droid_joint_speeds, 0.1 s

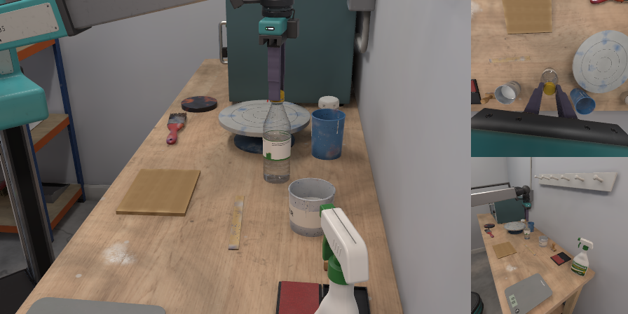R joints -43 102 330 0 -102 7, 656 571 217, 0 0 -100, -59 80 0, 31. Torso joints 672. Camera 1464 -141 572, -73 53 -43, 60 80 -3

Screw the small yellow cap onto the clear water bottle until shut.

[0.00, 0.00, 0.006, 0.01, -0.01, 1.65, 1.00, 0.000]
